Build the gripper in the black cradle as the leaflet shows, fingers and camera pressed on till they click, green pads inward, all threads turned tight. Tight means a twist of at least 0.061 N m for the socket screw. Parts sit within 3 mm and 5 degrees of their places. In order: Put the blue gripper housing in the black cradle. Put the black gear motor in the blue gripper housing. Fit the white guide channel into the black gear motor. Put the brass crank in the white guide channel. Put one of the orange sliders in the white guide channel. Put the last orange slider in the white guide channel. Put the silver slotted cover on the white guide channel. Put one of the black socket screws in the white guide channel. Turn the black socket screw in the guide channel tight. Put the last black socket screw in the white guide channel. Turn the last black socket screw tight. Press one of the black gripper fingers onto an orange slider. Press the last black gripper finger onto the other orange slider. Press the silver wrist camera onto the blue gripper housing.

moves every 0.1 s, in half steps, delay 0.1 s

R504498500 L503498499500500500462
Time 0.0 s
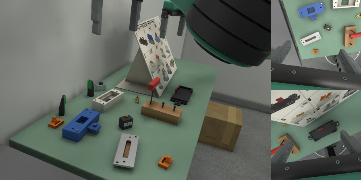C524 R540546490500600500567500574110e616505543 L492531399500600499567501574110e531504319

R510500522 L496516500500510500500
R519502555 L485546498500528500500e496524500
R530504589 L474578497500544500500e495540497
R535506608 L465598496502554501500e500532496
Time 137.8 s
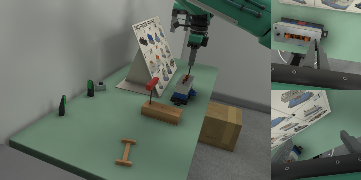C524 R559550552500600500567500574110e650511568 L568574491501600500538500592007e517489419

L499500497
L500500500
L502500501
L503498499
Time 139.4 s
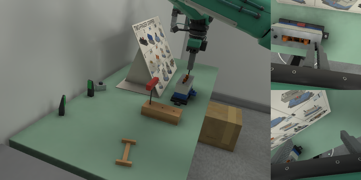C524 R559550552500600500567500574110e650511568 L567579491501600500538500592007e516492420

L501510498
L501510498
L501510498e501502505
L501510498
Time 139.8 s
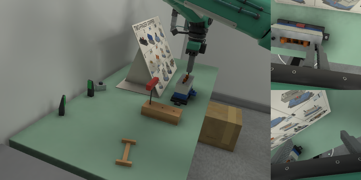C524 R559550552500600500567500574110e650511568 L567582491501600500538500592007e516493420

L501508498
L501510498
L501508498
L501506498
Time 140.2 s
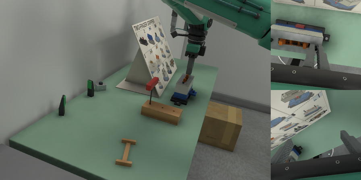C524 R559550552500600500567500574110e650510568 L567584491501600500538500592007e516494421

L501504498
hold
hold
L501504498500548500500
L501504498500596500500e496516500
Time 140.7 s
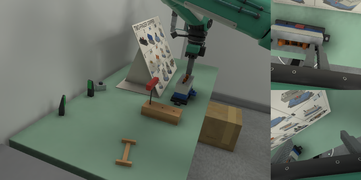C524 R559550552500600500567500574110e650510568 L567584491501600500538500592007e516494421

L502502497497618501500
L502500497499618502500e498512503
L502500497499620502500
L500500496499620502500e497512501
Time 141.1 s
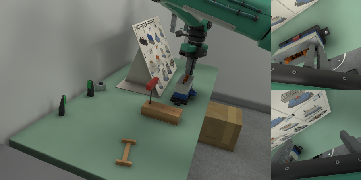C524 R559550552500600500567500574110e650510568 L568585491500600499591500541007e515497421

L500500496497618501500
L500500496497618501500e499510502
L500500496497620501500
L499500497500618500500e497512498
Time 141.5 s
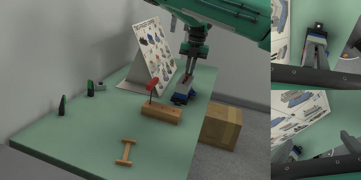C524 R559550552500600500567500574110e650510568 L568585491500600500590500457007e515499421

L499500497500618500500
L499500497500620500500e498510499
L500500496499620502500
L500500496499618502500
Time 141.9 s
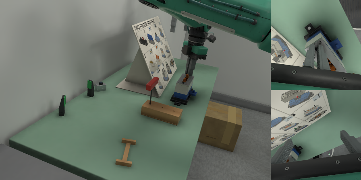C524 R559550552500600500567500574110e650510568 L568585491500600500526500403007e514501420

L499500497499620502500e497512498
L499500497497618501500
L499500497497618501500e499508502
L501500498500618500500e500502500
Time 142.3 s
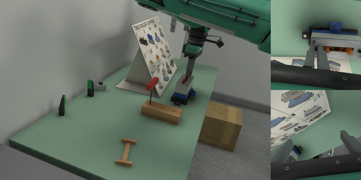C524 R559550552500600500567500574110e650510568 L567585491500600501444500417007e514503420

L501500498500618500500
L501500498500618500500
L501500498500618500500e498512499
L502500497500610500500
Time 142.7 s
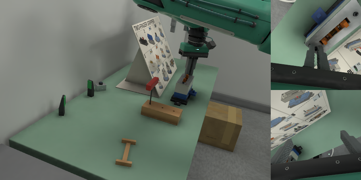C524 R559550552500600500567500574110e650511568 L567585491500600501401500489007e513504419

L502500497500570500500
hold
hold
hold
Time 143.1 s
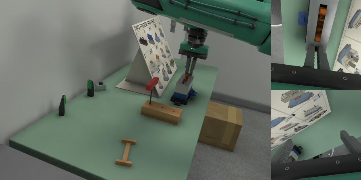C524 R559550552500600500567500574110e650511568 L567585491501600501409500541007e513505419

L501500498500452500510e501498503
L501500498500402500507
L501500498500382500500e505492507
L501498498500378500500
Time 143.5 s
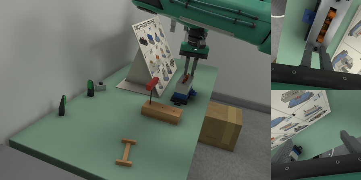C524 R559550552500600500567500574110e650510568 L567585491500600501400500509014e513505419

L500496500500380500500
L501498498500378500500e502494504
L501498498502380501500
L503496499502378501500
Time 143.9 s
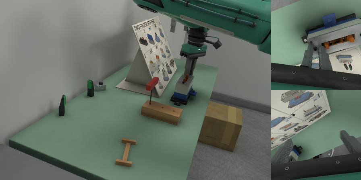C524 R559550552500600500567500574110e650511568 L567585491500600500430500429014e513503420

L501498498500380500500e502494504
L501498498500378500500
L501498498500378500500
L501498498502380501500e502494504
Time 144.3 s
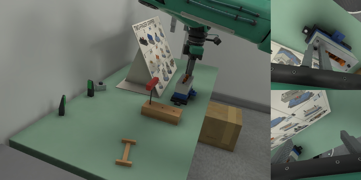C524 R559550552500600500567500574110e650511568 L567585491499600500510500401014e514501420

L501498498502380501500
L501498498500380500500e504488505
L501500498501380498500
L501498498500380500500
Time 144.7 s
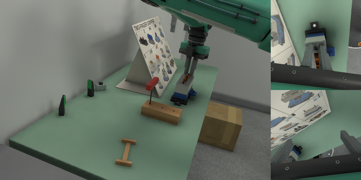C524 R559550552500600500567500574110e650510568 L567585491499600499583500444014e515499421

L502498497500378500500e502492501
L501498498502378501500
L501498498502378501500
L503498499501380498500e503492502
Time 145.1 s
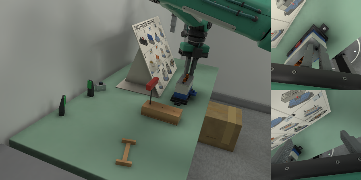C524 R559550552500600500567500574110e650511568 L567585491500600499596500528014e515497421

L501498498501380498500
L501498498500378500500
L501498498500378500500e503488502
L503498499502380501500
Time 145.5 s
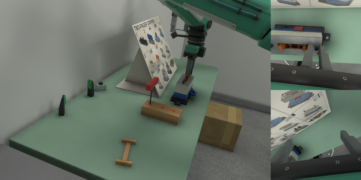C524 R559550552500600500567500574110e650511568 L567585491501600499540501592014e516495421

L503498499502380501500e505484503
L501498498502388501500
L500498500500428500500
hold
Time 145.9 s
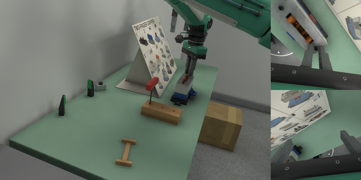C524 R559550552500600500567500574110e650510568 L568585491501600500457500590014e517491422

hold
L501498498502500501500
hold
hold
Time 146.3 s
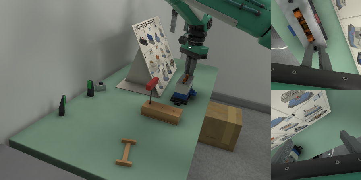C524 R559550552500600500567500574110e650510568 L568585491501600500446500584014e517491422

L502500497500550500486e499508502
L502500497498598499500
L501498498498620499500e494520499
L499498497500620500500
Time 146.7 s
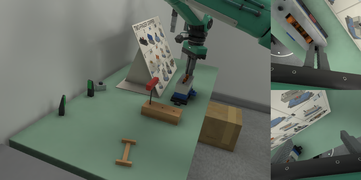C524 R559550552500600500567500574110e650511568 L568585491501600500477500597007e517492422

L499500497500620500500e496516500
L502500497499622502500
L502500497499622502500
L502500497498620499500e496514500
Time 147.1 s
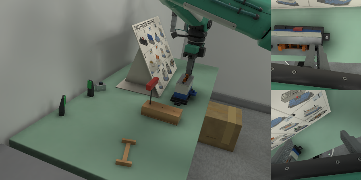C524 R559550552500600500567500574110e650510568 L568585491500600500560500580007e516495421

L499500497497622501500
L499498497499620502500e499508502
L500498496499622502500
L499498497499620502500
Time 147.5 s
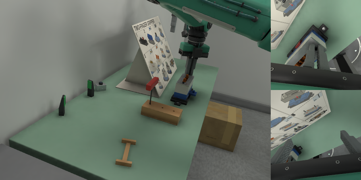C524 R559550552500600500567500574110e650511568 L567585491500600499600500505007e515498421

L499498497499620502500e499508502
L499498497500620500500
L502500497499622502500
L502500497499622502500e499510502
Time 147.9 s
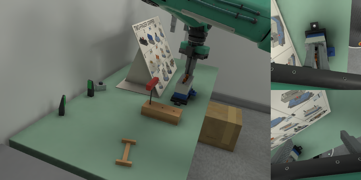C524 R559550552500600500567500574110e650510568 L567585491500600500568500426007e514500420

L502498497497622501500
L499498497498620499500e498508499
L499498497500620500500
L501498498500622500500e498508499
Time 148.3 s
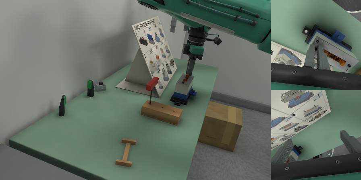C524 R559550552500600500567500574110e650511568 L567585491500600500487500401007e514502420

L502500497499620502500
L502498497499622502500e498506499
L502498497500622500500
L501498498498622499500e497510498
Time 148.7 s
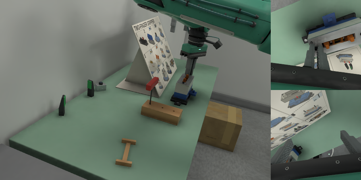C524 R559550552500600500567500574110e650511568 L567585491500600501415500447007e513503419

L501498498498620499500
L502498497500612500500e500502500
L502498497500572500500
hold
